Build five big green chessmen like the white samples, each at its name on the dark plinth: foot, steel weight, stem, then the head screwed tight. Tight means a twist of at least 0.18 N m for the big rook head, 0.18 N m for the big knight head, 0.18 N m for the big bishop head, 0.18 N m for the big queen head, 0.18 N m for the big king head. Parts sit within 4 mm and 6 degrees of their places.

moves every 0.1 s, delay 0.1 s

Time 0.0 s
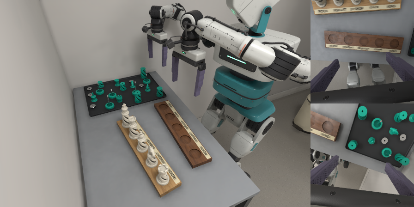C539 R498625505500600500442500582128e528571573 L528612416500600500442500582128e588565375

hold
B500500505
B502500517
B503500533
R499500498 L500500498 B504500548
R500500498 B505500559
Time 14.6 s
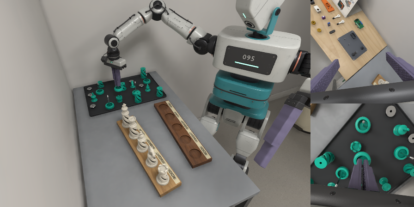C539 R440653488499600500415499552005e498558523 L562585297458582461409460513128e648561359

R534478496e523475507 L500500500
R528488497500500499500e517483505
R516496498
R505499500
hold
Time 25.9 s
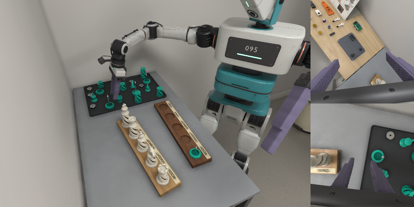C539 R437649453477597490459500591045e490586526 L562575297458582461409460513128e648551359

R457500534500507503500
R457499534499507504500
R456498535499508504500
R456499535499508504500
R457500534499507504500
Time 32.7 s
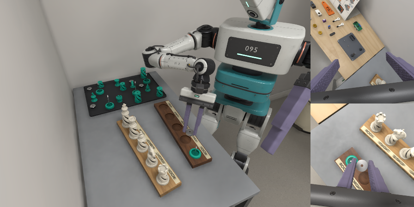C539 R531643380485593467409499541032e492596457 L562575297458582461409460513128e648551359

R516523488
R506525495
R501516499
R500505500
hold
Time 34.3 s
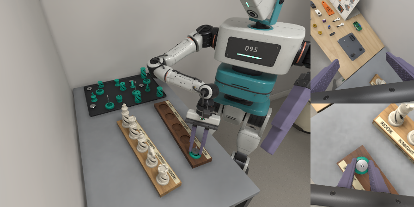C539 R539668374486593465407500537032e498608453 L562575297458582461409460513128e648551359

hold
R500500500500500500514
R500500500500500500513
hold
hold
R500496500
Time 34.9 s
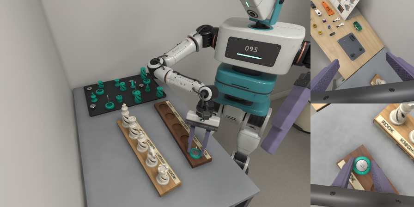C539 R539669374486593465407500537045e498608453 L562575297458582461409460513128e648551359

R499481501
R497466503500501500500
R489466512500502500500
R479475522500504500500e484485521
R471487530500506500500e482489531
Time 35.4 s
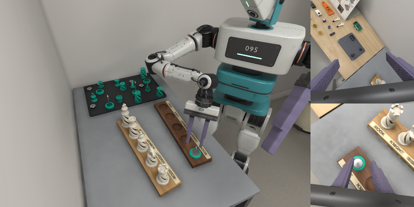C539 R535656378485593465408500539045e496603455 L562575297458582461409460513128e648551359

R466496535501508500500e482494539
R465501538501509500500
R464501539500508500500
R463500539500508500500
R463501539501508500500
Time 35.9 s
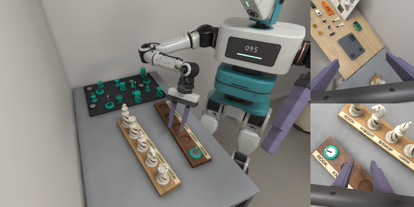C539 R516654397480592467415500552045e486600477 L562575297458582461409460513128e648551359

R464501539501508500500
R464501539501508500500
R463500539500508500500
R463501539500508500500
R464501539501508500500
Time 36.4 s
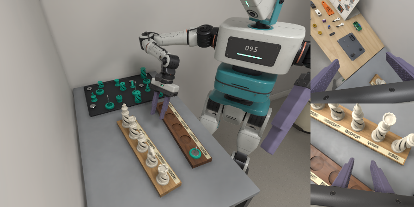C539 R497654417476593470423500563045e485594506 L562575297458582461409460513128e648551359

R464500538501508500500
R463500539500508500500
R463501540500508500500
R463501539500508500500
R464501539501508500500
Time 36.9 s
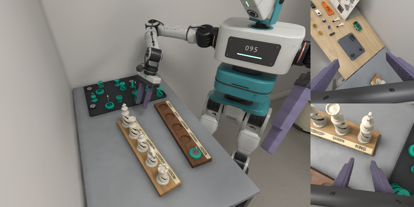C539 R477655438472593475433500574045e492584530 L562575297458582461409460513128e648551359

R464500539501509500500e516490524
R464501539500509500500
R463500539500508501500
R464501540501508501500
R464500539500508500500
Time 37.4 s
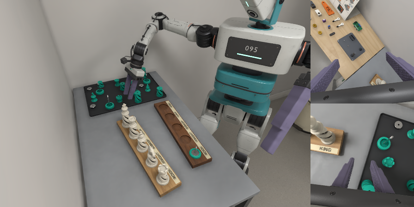C539 R454655462468593480447500585045e501577543 L562575297458582461409460513128e648551359

R463500539500508500500
R463501540500508501500
R464501540500508501500
R464500540501508500500
R464500539501508500500e498505499
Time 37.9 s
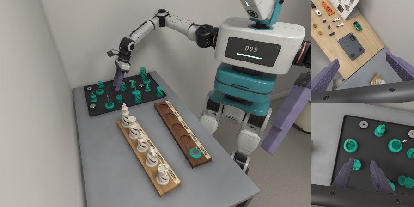C539 R433655483466593485460500592045e506574547 L562575297458582461409460513128e648551359

R464501538500508501500
R464500539500508501500
R464500540501508500500
R464501539501508500500
R464501538500509501500
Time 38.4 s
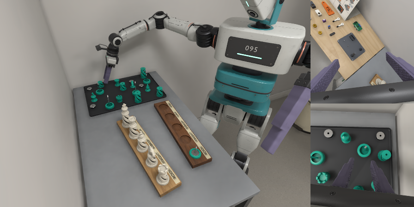C539 R413656505465593490475500597045e503577545 L562575297458582461409460513128e648551359

R466502537500509501500
R474509528501506501500
R484516517501503501500
R492513509
hold
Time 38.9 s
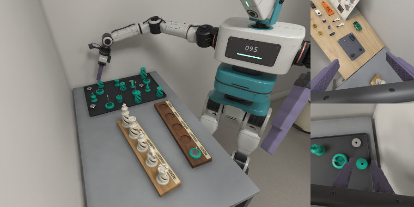C539 R399660519463593494485500599045e496581537 L562575297458582461409460513128e648551359

hold
hold
R500511499
R499522498
R499524498
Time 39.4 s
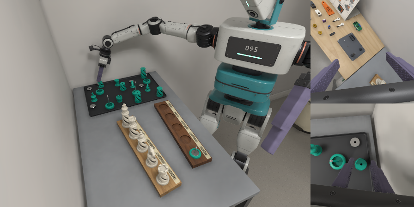C539 R399663520463593495485500599045e496582536 L562575297458582461409460513128e648551359

R500519500
R501510500
hold
hold
hold
R500500500500500500460
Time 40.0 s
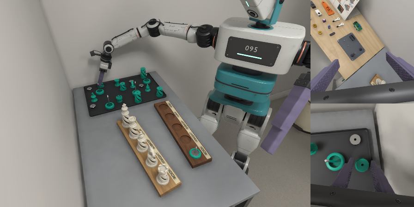C539 R399671519463593495485500599045e494584534 L562575297458582461409460513128e648551359

R500500500500500500460
R500500501500500500460
R500500500500500500465
hold
R500500500
R504494495500499500500
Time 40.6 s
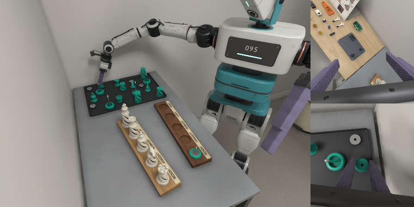C539 R399671519463593495485500599034e494584534 L562575297458582461409460513128e648551359

R512484487500498500500
R522481477500496500500
R530487467500493500500
R535493461499492499500
R537495460499492499500e512493513
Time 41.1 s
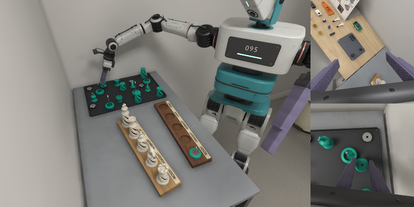C539 R406665512462592493481499598034e499578541 L562575297458582461409460513128e648551359

R537495460500491499500e510495510
R537495460500491499500e507497507
R537495460500492499500
R537495460499492499500
R537495461499492499500
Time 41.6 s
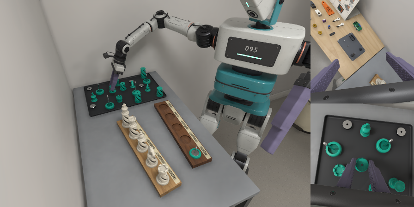C539 R426662490464592488465499594034e504575546 L562575297458582461409460513128e648551359

R536495461500492499500
R536495460500492499500
R537495460500492499500
R537495461500491500500
R537495460500491500500
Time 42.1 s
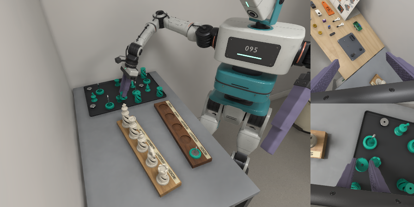C539 R447659469467593482452500588034e503576544 L562575297458582461409460513128e648551359

R537495460499492499500
R537495461499492499500
R536495461500492500500
R536495460500492500500
R537495460500492500500
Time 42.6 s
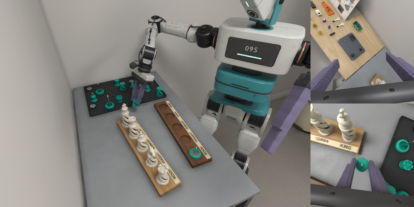C539 R470655445471593477437500578034e495581535 L562575297458582461409460513128e648551359

R537494461500492500500
R537494461500492499500e483514461
R536495460499492499500
R537495460499491500500
R537495461500491500500
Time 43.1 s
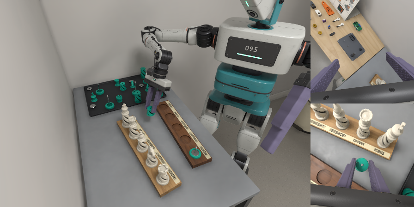C539 R491652423475593472426500567034e486591514 L562575297458582461409460513128e648551359

R537494461500492500500
R537494461500492500500e498508447
R537494461499492500500e502505448
R537495461499492499500e506504449
R537495461500492499500
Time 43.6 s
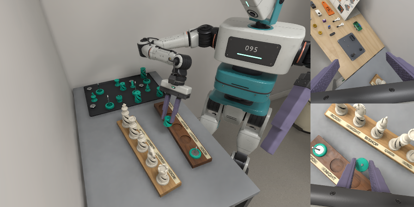C539 R512649402479593469416500555034e484597485 L562575297458582461409460513128e648551359

R537494461500492500500
R537495462499491500500
R536495462499491500500
R531501467499493500500
R522511477499496500500
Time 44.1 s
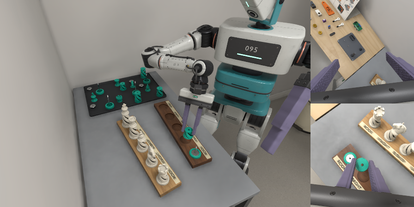C539 R533646381485593466409500541034e493598458 L562575297458582461409460513128e648551359

R512514488499498500500
R504508496
hold
hold
R500503500
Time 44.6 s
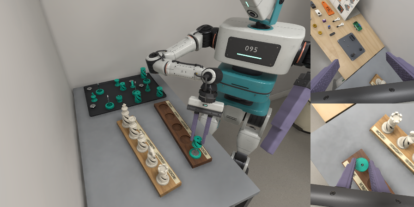C539 R539651374486593465407500537034e497600451 L562575297458582461409460513128e648551359

R500507499
R499509499
R499510500
R500517501e500506503
R500525501e500508504
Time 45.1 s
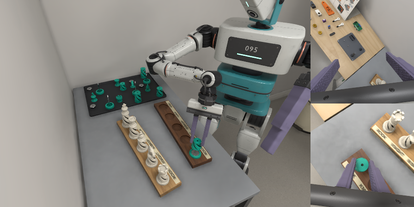C539 R539654374486593465407500537034e497602452 L562575297458582461409460513128e648551359

R500523500
R500518500
R500510500
hold
hold
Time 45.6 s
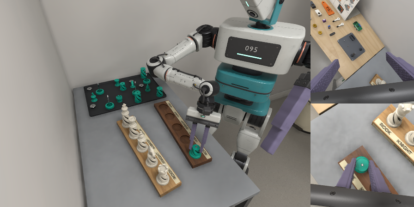C539 R539664374486593465407500537034e498606453 L562575297458582461409460513128e648551359

R500501500500500500515
hold
hold
hold
R500497500
R498481502
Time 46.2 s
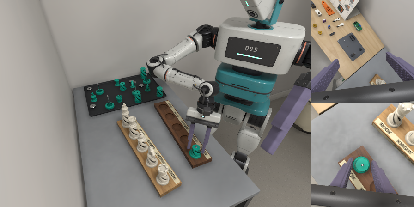C539 R539665374486593465407500537049e498606453 L562575297458582461409460513128e648551359

R495467505
R485470516502500499500
R474482528504499498500
R467493534504499498500
R465500537504499499500e481492545
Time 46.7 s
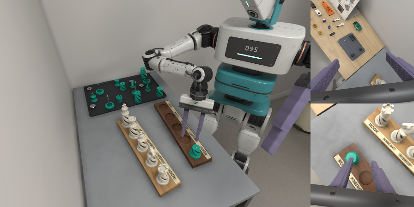C539 R530652383488594468407500536049e492601460 L562575297458582461409460513128e648551359

R465503538504499499500e484491547
R464502538504499499500
R464502538504499499500
R464502538504499499500
R465503538505499498500
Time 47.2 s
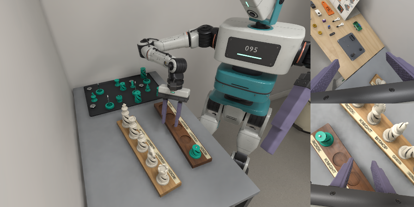C539 R510653404490596474406500534049e484597486 L562575297458582461409460513128e648551359

R464503538505500498500
R464502538504500499500
R464502538504499499500
R464503538504499499500
R464503538504499499500
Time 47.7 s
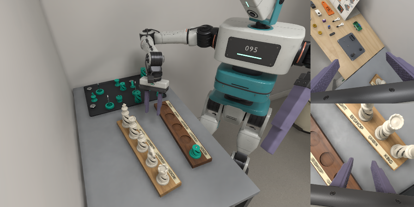C539 R490654425494598481406500533049e485592510 L562575297458582461409460513128e648551359

R464502538505500499500
R465502538504500499500
R465502538504499499500
R464502538504499499500
R464502538504499499500
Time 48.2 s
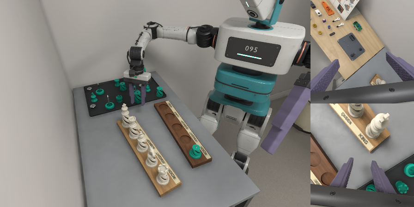C539 R470656446497599488405500531049e490586525 L562575297458582461409460513128e648551359

R464502538505499499500
R465502538505499499500
R464502538504499499500
R464502538504499500500
R466504537504500500500
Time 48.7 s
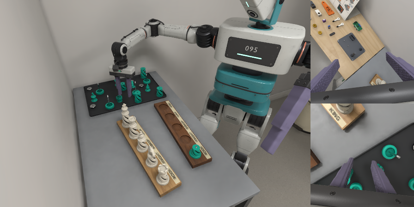C539 R450657466500600496404501529049e493584531 L562575297458582461409460513128e648551359

R474511529503500500500
R483517518502500500500
R491513508
R497505502501500501500
hold
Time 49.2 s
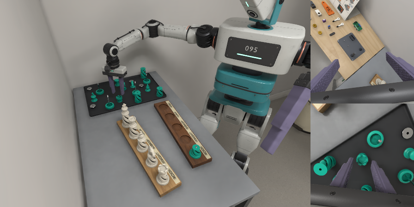C539 R439662477501600499404501529049e492584530 L562575297458582461409460513128e648551359

hold
R501511500
R501522501
R501524500
R500519500
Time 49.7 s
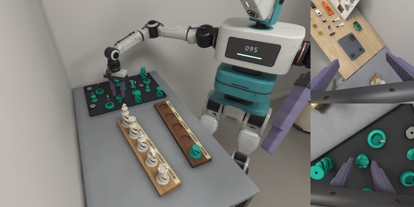C539 R440669478500600500404500529049e492585529 L562575297458582461409460513128e648551359

R500511500500500500500
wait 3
R500499500500500500460
R500500500500500500460
R500500500500500500460
hold
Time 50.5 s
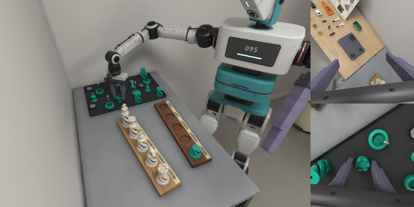C539 R440672477500600500404500529049e491586529 L562575297458582461409460513128e648551359

hold
R500500500500500500490
R504496495500495500490
R513488486500486500490
R522485477500477500500
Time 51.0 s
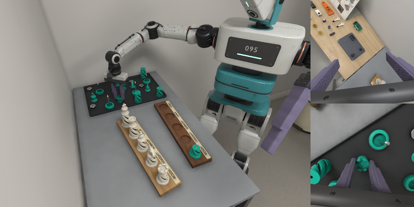C539 R440672477500600500403500526036e491586529 L562575297458582461409460513128e648551359

R529488470500470500500
R533492465500465499500
R535493463500464499500
R535493463500464499500e492504486
R534492463500464500500e492503484
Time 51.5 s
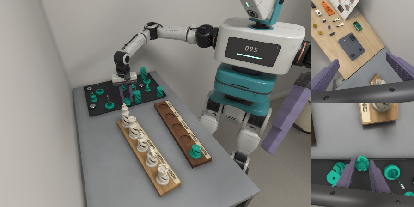C539 R457666460500600500405500469036e490587526 L562575297458582461409460513128e648551359

R534492464500464500500
R535493464500464499500
R535492463500464499500
R535492464500464500500
R534492464499465500500
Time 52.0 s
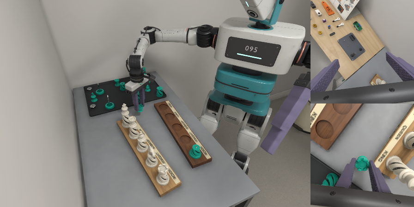C539 R476661440500600501448500415036e486590514 L562575297458582461409460513128e648551359

R534492463499465499500
R534493463500464499500
R535493464500464500500e497503459
R535492464500464500500e499501458
R534492464499464500500e502502457 L500500500
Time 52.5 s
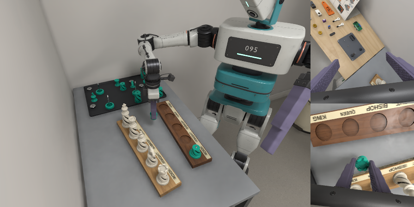C539 R495657420500600500514500401036e483594494 L562575297458582461409460513128e648551359

R534493464499464499500e505502456
R534492463499464499500e508500454
R535492464500464500500e510499456
R535493464499465500500e513496456
R534493463499465500500e516496457
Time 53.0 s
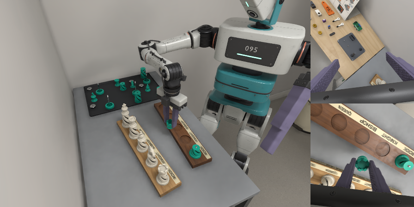C539 R515653401500600501575500434036e487594469 L562575297458582461409460513128e648551359

R534492463499464500500
R533492465499463500500
R532493467499463500500
R527499472499469500500
R519508480499482500500
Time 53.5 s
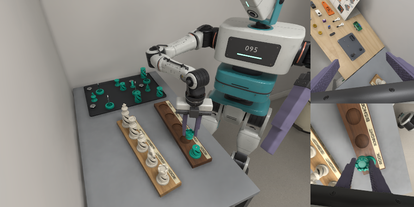C539 R532649383500600501600500490036e499592446 L562575297458582461409460513128e648551359

R510511489499492500500
R504507496
hold
hold
hold
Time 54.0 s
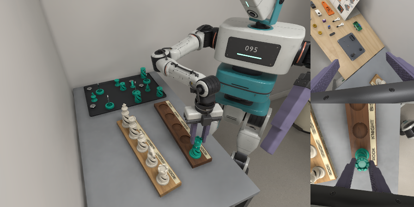C539 R540652375500600500599500515036e503593441 L562575297458582461409460513128e648551359

R499505500501490500500
R499510500501482500500
R499511500500487500500
R500509500500498500500
R500506500500512500500
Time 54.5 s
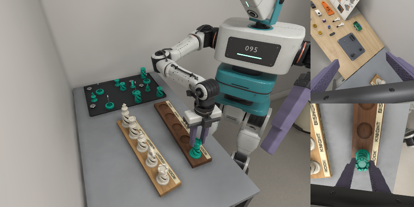C539 R539655375500600500595500532036e503594441 L562575297458582461409460513128e648551359

R500504500500524500500
R500504500500540500500e499502502
R500504500500553500500
R500504500500558500500
R500504500500559500500
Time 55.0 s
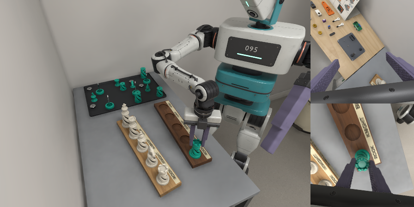C539 R539656375500600500597500476036e504596441 L562575297458582461409460513128e648551359

R500504500500559500500
R500504500500560500500
R500504500500560500500e501505500
R500504499500559500500e501504500
R500504499500559500500
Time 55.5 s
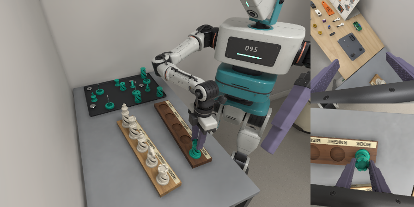C539 R539656375500600500520500402036e504599441 L562575297458582461409460513128e648551359

R500504499500560500500
R500504500500560500500
R500504500500559500500
R500504499500559500500
R500504499500559500500e502507501
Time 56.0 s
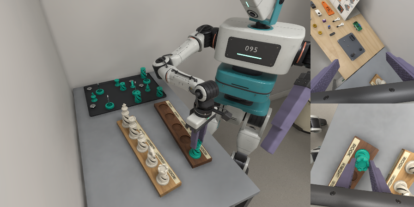C539 R539656375500600500421500439036e506603441 L562575297458582461409460513128e648551359

R499504500500560500500e501505501
R499504500500560500500e498499502
R499504500500559500500e499500501
R499504500500559500500e502506500
R499504500500560500500e500502501
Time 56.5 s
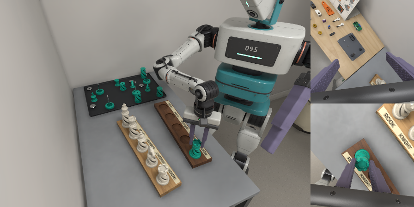C539 R539656375500600500410500544036e506604441 L562575297458582461409460513128e648551359

R499504500500560500500e499498500
R499504500500560500500e500503501
R499504500500559500500e500503501
R499504500500559500500e499500501
R499504500500558500500e500501500
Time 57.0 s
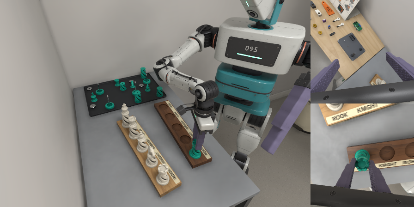C539 R539657375500600500501500600036e506604441 L562575297458582461409460513128e648551359

R499502500500547500500
R499501500500532500500
R499500500500517500500
hold
R500501500500502501500
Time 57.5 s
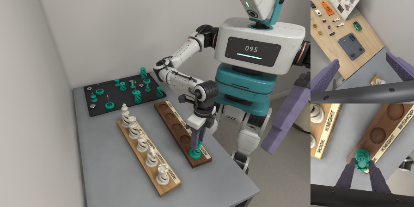C539 R539656375501600500567499574036e507605441 L562575297458582461409460513128e648551359

hold
hold
R499500500500500500515
R499500501500500500510
hold
